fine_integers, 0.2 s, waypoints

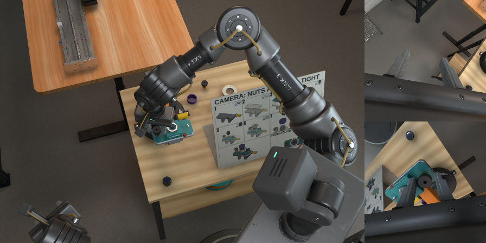R 525 -104 258, 0 -1 -100, 89 45 0, 37. L 547 292 357, 64 -7 -77, -10 -99 0, 60. Base. Camera 125 286 1308, 29 -39 -87, -79 -61 0
52497,-10400,25782,16410,26743,-87,3725,54748,29238,35705,29158,-1511,10582,5974,0,0,0

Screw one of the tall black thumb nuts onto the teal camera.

52517,-10396,25742,9970,29740,-73,3725,54737,29262,35685,29159,-1511,10580,5974,-1,1,4
